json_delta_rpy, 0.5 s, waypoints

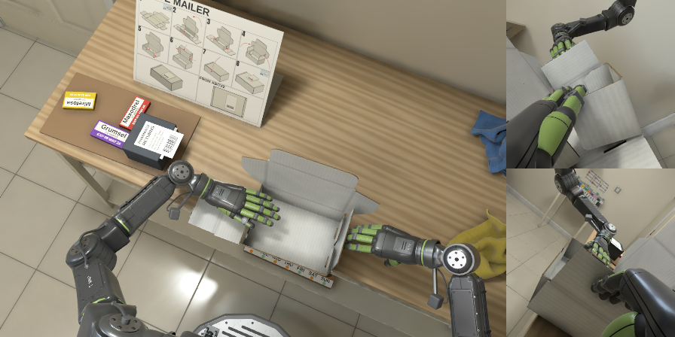R 439 -179 907, -2 34 -94, -3 94 34, 96, tips 15 -12 123, 21 106 124, 4 105 125, -12 107 122, -27 101 104. L 428 138 810, -10 -53 -84, -9 85 -52, 26, tips 48 -107 74, 26 -143 97, 4 -153 102, -18 -145 98, -40 -122 86. Base. Camera 117 -10 2058, 34 14 -93, 37 -93 0

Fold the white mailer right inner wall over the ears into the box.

{"right": {"position": {"x": -0.1, "y": 1.8, "z": 0.4}, "rotation": {"roll": 0.1, "pitch": 0.1, "yaw": -0.1}, "thumb": {"thumb_x": -0.1, "thumb_y": 0.0, "thumb_z": 0.1}, "index": {"index_x": 0.5, "index_y": 0.6, "index_z": -0.3}, "middle": {"middle_x": -0.1, "middle_y": 1.2, "middle_z": 0.6}, "ring": {"ring_x": -0.1, "ring_y": -0.5, "ring_z": -0.5}, "little": {"little_x": -0.7, "little_y": 3.0, "little_z": -1.7}}, "left": {"position": {"x": -2.3, "y": -0.3, "z": -7.2}, "rotation": {"roll": 0.4, "pitch": 0.2, "yaw": -0.2}, "grip": 0.33, "thumb": {"thumb_x": 8.4, "thumb_y": 5.0, "thumb_z": 1.9}, "index": {"index_x": -0.2, "index_y": 0.0, "index_z": 0.4}, "middle": {"middle_x": -0.2, "middle_y": -0.7, "middle_z": 0.8}, "ring": {"ring_x": -0.1, "ring_y": 0.0, "ring_z": 0.0}, "little": {"little_x": -0.4, "little_y": 1.0, "little_z": 1.2}}, "base": {"forward": -0.5, "left": 0.2, "turn_left": 0.0}}
